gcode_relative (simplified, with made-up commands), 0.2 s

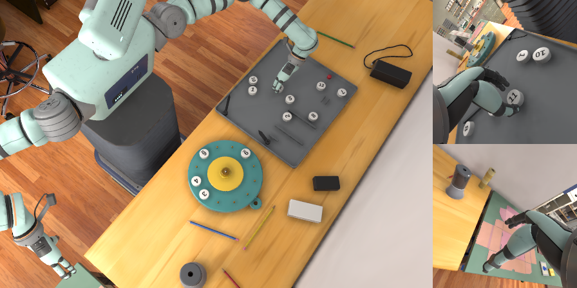R 361 -481 263, 1 0 -100, 94 -34 1, 81, tips 13 -10 103, 18 89 104, 3 90 105. L 466 436 36, 0 0 -100, -2 100 0, 41, tips 13 -12 104, 20 -66 105, 5 -66 105. Base. Camera 718 -310 1198, -23 31 -92, 79 61 1

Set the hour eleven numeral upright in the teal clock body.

T2 G91 G1 X0.2 Y-0.2 Z-10.7 A0.0 B0.0 C0.0 S39.5
T2 M100 (thumb) -0.7 -1.6 0.0
T2 M100 (index) 0.0 1.6 0.0
T2 M100 (middle) 0.0 1.4 0.0
